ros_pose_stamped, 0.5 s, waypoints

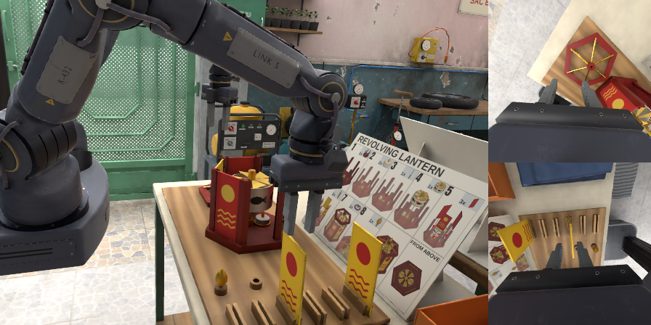R 480 -395 959, 0 0 -100, -100 0 0, 28. L 510 219 992, 0 0 -100, 54 -84 -1, 48. Base. Camera 181 -894 1251, 34 89 -31, 94 -34 7
right_pose: {position: {x: 0.4803, y: -0.3952, z: 0.9591}, orientation: {x: 0.706, y: -0.709, z: -0.003, w: 0.001}}
right_gripper: {position: 0.0281}
left_pose: {position: {x: 0.5098, y: 0.2190, z: 0.9922}, orientation: {x: -0.959, y: -0.282, z: 0.002, w: 0.002}}
left_gripper: {position: 0.0477}
base: {forward: 0.0000, left: 0.0000, turn_left: 0.000}

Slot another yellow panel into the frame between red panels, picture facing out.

right_pose: {position: {x: 0.4792, y: -0.3936, z: 0.9158}, orientation: {x: 0.706, y: -0.709, z: -0.003, w: 0.001}}
left_pose: {position: {x: 0.5097, y: 0.2189, z: 0.9923}, orientation: {x: -0.959, y: -0.282, z: 0.002, w: 0.002}}
base: {forward: 0.0002, left: 0.0000, turn_left: 0.000}
